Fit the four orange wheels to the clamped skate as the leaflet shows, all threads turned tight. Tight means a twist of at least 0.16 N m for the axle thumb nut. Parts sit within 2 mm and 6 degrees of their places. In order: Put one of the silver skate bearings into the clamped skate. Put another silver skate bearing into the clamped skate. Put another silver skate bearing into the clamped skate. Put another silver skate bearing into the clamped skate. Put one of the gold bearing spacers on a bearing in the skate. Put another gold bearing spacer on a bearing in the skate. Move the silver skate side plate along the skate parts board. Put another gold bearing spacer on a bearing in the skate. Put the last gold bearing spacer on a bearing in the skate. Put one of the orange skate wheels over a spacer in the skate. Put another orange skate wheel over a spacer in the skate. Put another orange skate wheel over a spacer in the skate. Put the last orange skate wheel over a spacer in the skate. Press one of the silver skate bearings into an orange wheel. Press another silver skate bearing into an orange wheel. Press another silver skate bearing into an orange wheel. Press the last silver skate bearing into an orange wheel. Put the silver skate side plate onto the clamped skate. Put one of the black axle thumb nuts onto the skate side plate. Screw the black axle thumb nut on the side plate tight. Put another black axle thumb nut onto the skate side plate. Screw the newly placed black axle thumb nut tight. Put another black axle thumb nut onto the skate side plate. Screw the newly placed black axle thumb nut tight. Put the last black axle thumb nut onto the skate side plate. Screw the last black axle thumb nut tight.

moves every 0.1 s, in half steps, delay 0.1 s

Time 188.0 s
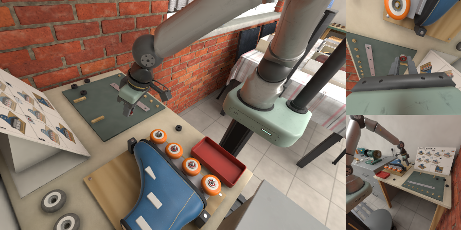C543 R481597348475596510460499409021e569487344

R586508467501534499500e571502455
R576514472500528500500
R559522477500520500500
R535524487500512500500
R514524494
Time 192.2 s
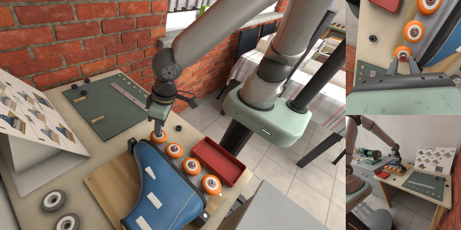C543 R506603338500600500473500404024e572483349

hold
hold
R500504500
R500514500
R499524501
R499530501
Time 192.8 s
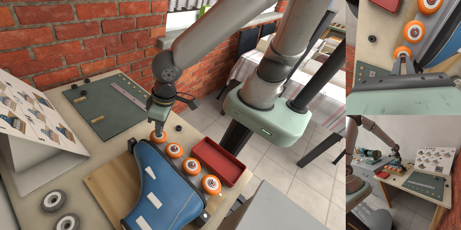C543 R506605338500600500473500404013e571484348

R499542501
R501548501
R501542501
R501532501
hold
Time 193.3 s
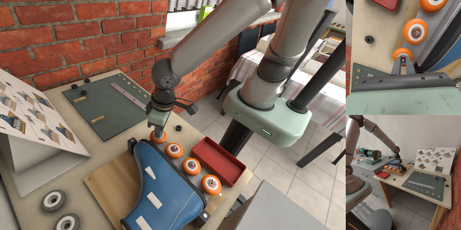C543 R506610338500600500473500404013e568486347

hold
R500502500
R500484503
R494460511
R487448524500502500500
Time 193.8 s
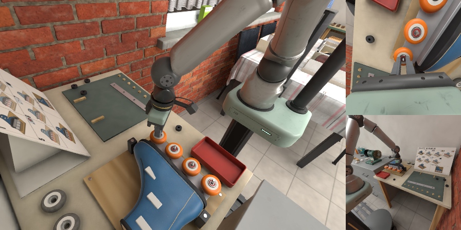C543 R506607339500600500473501404013e569486348

R470460552500508500500
R455478579500514500500
R448494592499518499500
R446502593500518500527
R446506596500518500500
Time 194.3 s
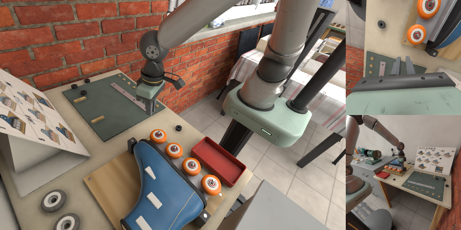C543 R495600357501600500462500407014e566483355

R446510596500518500500
R446516593500518500500
R448520592501518501500e446534523
R449526593501518501500e443538526
R449530591500518500500e441542531
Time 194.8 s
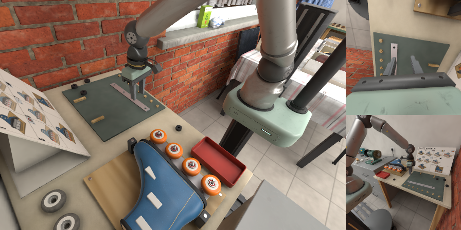C543 R481604383500600500447500415040e551490362

R449538588500518500500e439546535
R455546579501516501500e442550535
R466550559500512503500e452546528
R477550540499508501500
R489542520500506500500
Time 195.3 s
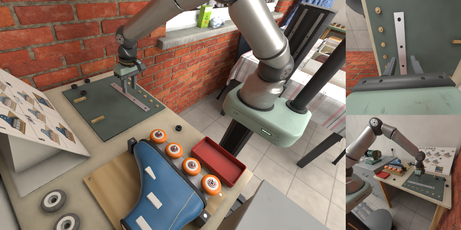C543 R469616404500600500436500424040e536502371

R496530510
R500514500
hold
hold
R500500500
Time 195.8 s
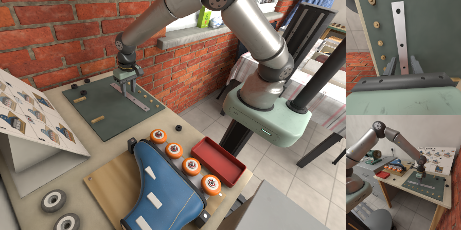C543 R468621405500600500434500425040e532507373

R500502500
R500510500
R501518501
R500520500
R500516500
R500510500
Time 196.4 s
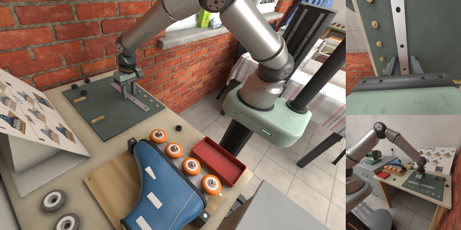C543 R468624405500600500434500425040e531509373

hold
hold
R500500500500500500460
hold
hold
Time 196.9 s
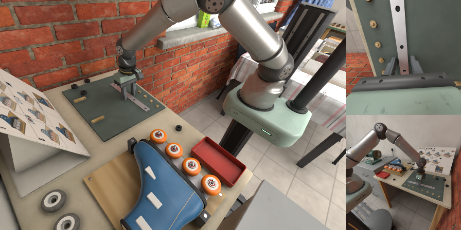C543 R468626405500600500434500425026e530509373

hold
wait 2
R500482500
R503462497
R513440482
R524428462
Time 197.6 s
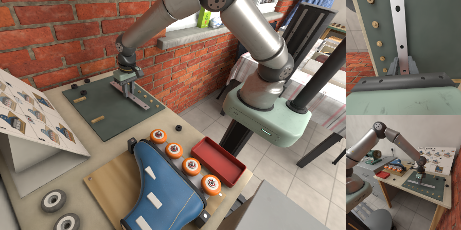C543 R468622405500600500434500425025e532507373

R540432441500502500500
R549446425
R554458418
R556466415501502499500
R556474415
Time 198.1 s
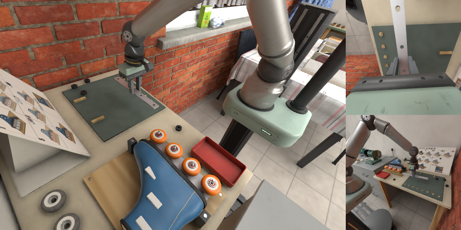C543 R479606389500600500433500425025e548492364

R558478414499502499500
R558480414e562472466
R558482411500502500500
R559488409500502500500
R559490412499502499500
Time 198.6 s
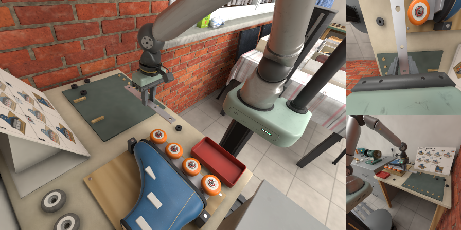C543 R495599365500600500432500427025e565484355

R556492412499502499500
R558494411500502500500
R561496411500502500500
R559500412
R556504412500502500500
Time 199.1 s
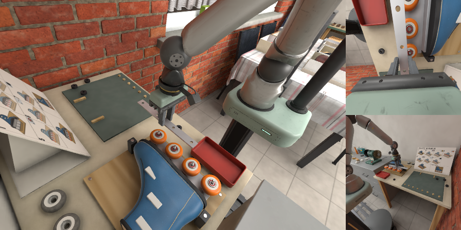C543 R512598340500600500430500428025e580480349

R554508418
R547514431499502499500
R535520448
R520524469
R507522487500500500500
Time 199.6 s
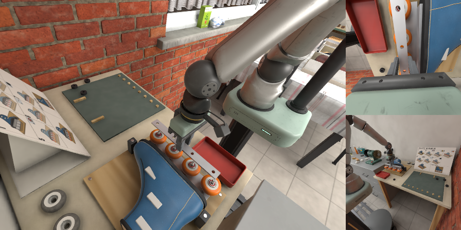C543 R525601320500600500429500429025e588481342

R501512499
hold
R500500500
hold
hold
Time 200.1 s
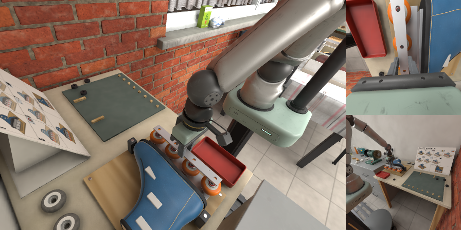C543 R526604318500600500429500430025e588483340

R500504500
R500510500
R500510500
R500508500
R501508499503500497500
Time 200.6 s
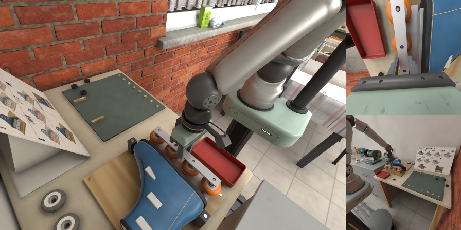C543 R526606318501600500429500429025e587483340

R500510497506500494500
R500510497506500494500
R499508499
hold
R499502501
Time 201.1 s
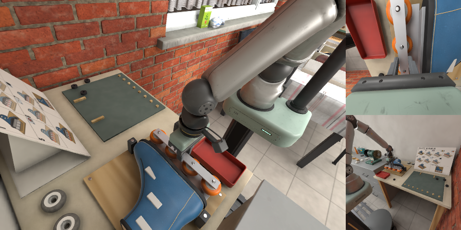C543 R526608318504600503429505429025e585486337

R497502503
R497502503
R499502501499500501500
R500504500496500504500
R500504500496500504500
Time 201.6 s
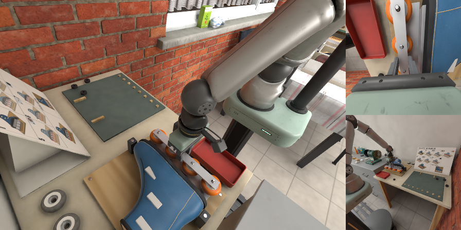C543 R526609318504600502429504429025e585486337

R503504500496500504500
hold
hold
hold
R499502499500500500510
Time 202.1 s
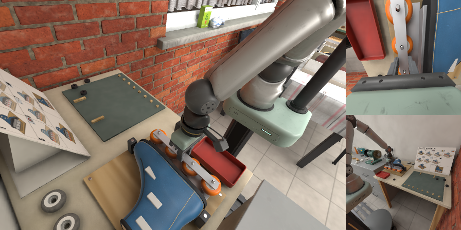C543 R526609318501600500429500429025e585485338

hold
hold
hold
hold
hold
R500482500
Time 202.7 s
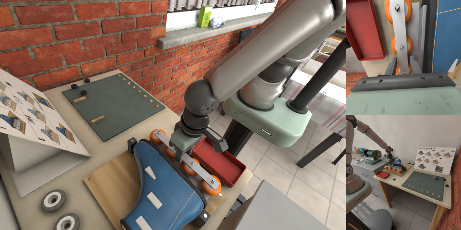C543 R526610318501600500429500429035e585485338

R501464504
R501456524499494499500e517476528
R500460545499484499500
R501476566497474497500
R501494581497468494504
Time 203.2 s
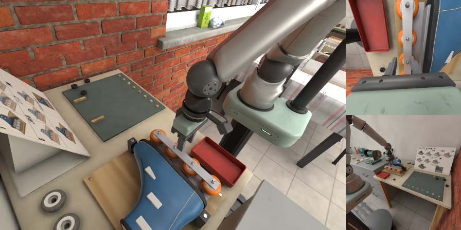C543 R526600325501600498435500424035e588480344

R500508588496464493500
R502518586496462493500
R501526583497464494500
R501532581499464493500
R501540575499464493500
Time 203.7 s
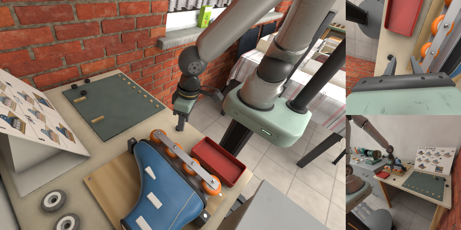C543 R526605348508600496465500407039e580476357

R500548565499466493500
R500554548500472494500
R501554533500480497500
R501544516501488499500
R500530506
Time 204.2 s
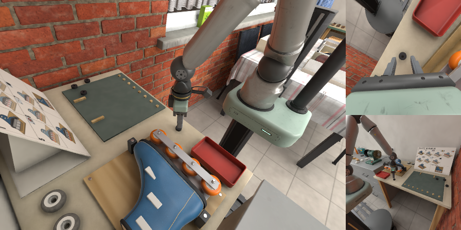C543 R527618362514599498490500401039e566481359

R500514500
hold
hold
R500500500
R500502500
R500510500
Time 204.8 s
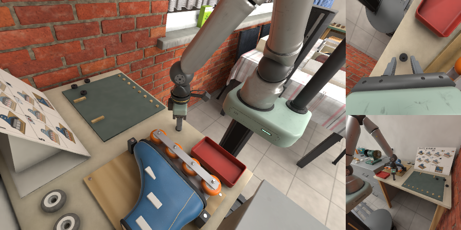C543 R527621363514599499491500400039e563484358

R499518499
R497522500
R500522500
R500518500
R500512500
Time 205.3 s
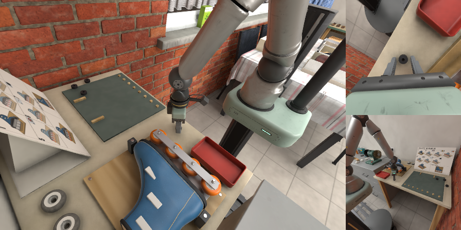C543 R527626362514599499491500400039e559487357

R500506500
hold
hold
R500500500500500500461
hold
hold
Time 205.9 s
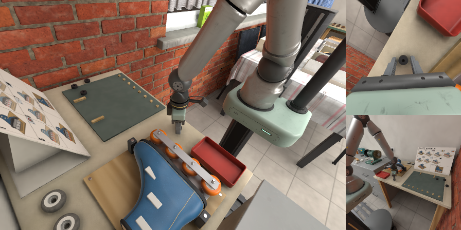C543 R527627362514599499490500400026e558488357

hold
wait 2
R500482500
R500462497500498500500
R506438483500490500500
R511422463499482499500
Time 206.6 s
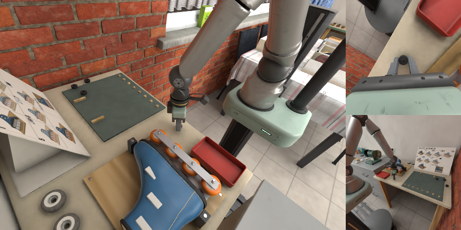C543 R527623362514599499491500400026e561485357

R520426441500476500500
R525438424500472500500
R527450411500470500500
R528460407500470500500
R530470402500470500500
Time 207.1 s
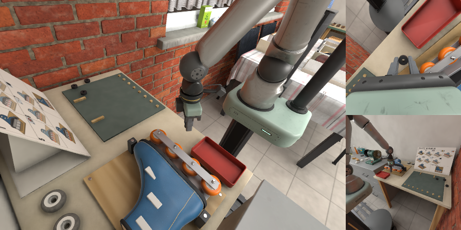C543 R532605345513599502514500401026e579476358

R530476400499470499500
R530482400499472499500e523508466
R530488400500472500500
R531496401500472500500
R528502407500472500500
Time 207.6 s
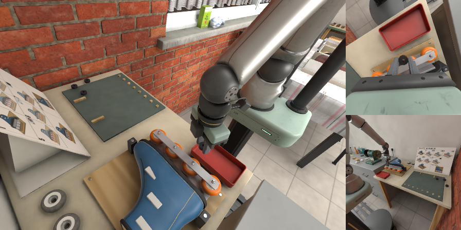C543 R540599318513599506541500409026e586477350

R524508419499478499500
R520516438499486499500
R511522463500492500500
R503522486499498501500
R500514497
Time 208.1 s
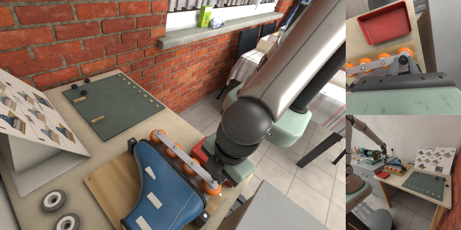C543 R546602299512599509556500417026e587483340

R500504500
hold
hold
R499506501500490500500
R500510500500482500500
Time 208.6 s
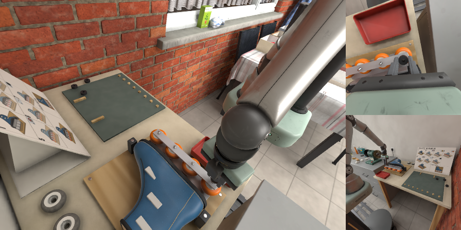C543 R546603298511599508557500418026e587483340

R500510500500476500500
R500508500500472500500
R500508500500472500500
R500508500500474500500
R500504500500484500500
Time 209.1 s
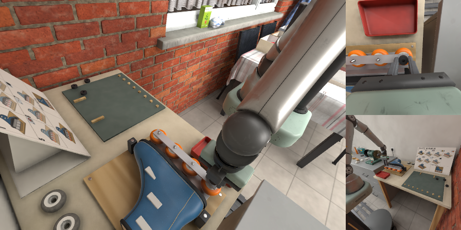C543 R546606298509599510575500434026e585484339

R500502500500494500500
hold
hold
R500502500500498500510
hold
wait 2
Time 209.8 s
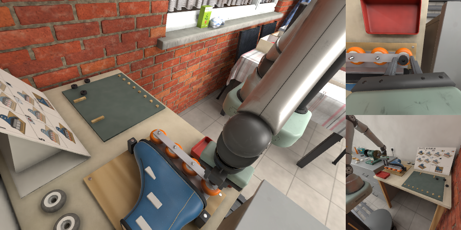C543 R546607298509599511578500437036e585484339

R500500500499498501500
R500500500494500506500
R500498500490500507500
R500498500487500510500
R500500500489500508500
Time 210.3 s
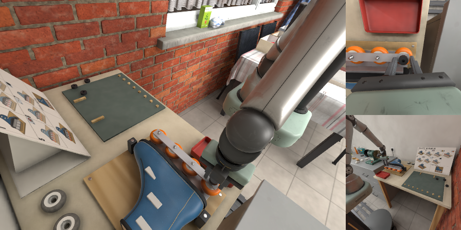C543 R546606298505600506578500438036e586483340

R500500500492500506500
R500500500496486504500
R500500500497458503500
R500500500499430501500
R499500501500410500500
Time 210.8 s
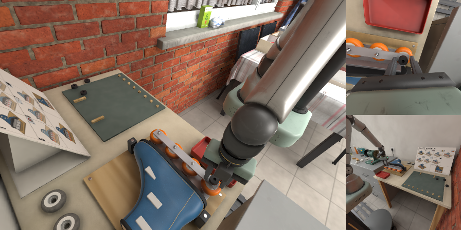C543 R546606298500600500590500456036e586481344

R500500500500398500500
R500500500500394500500
R500500500500392500500e477500514
R500500500500392500500
R500500500500394500500
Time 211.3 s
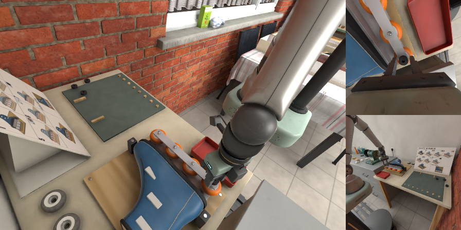C543 R546606298500600500586500550036e580480349

R500500500500394500500
R500500500500394500500
R500500500500394500500
R500500500500392500500
R500500500500392500500
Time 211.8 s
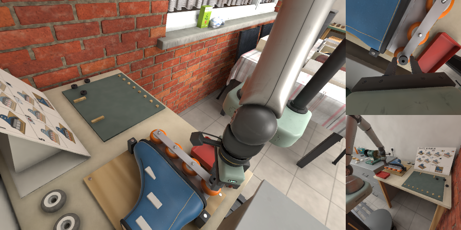C543 R546606298500600500503500600036e572481353

R500500500500394500500
R500500500500394500500e476506516
R500500500500402500500
R500500500500418500500
R499500501500446500500
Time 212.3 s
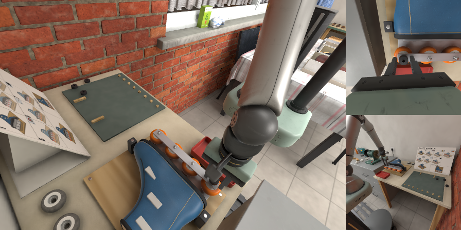C543 R546606298500600500419500559036e565482358

R500500500500476500500
hold
hold
hold
R500500500500530500486
R500500500500560500500
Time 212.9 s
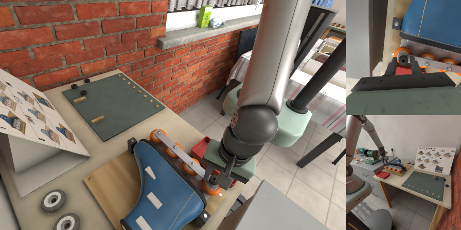C543 R546606298500600500410500544036e563483360

R501500499500580500500
R500500500500594500500
R500500500500602500500
R500500500500604500500
R500500500500602500500
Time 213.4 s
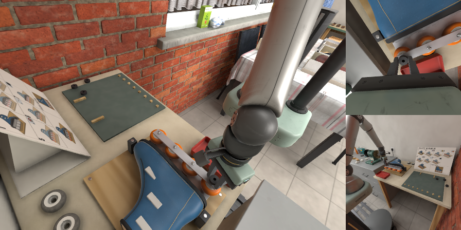C543 R546606298500600500466500594026e569481356

R500500500500602500500
R500500500500602500500
R500500500500602500500
R500500500500602500500
R500500500500604500500
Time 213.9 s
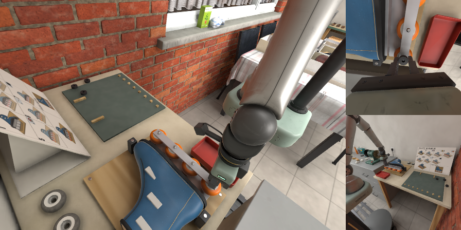C543 R546606298500600500559500581026e575480351

R500500500500604500500
R500500500500602500500
R500500500500602500500
R500500500501602501500
R500500500501602501500
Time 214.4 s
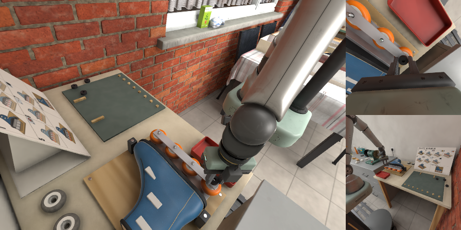C543 R546606298500600500600500496026e582480347

R500500500500602500500
R500500500500604500500
R500500500500604500500e533504479
R500500500500602500500
R500498500500602500500
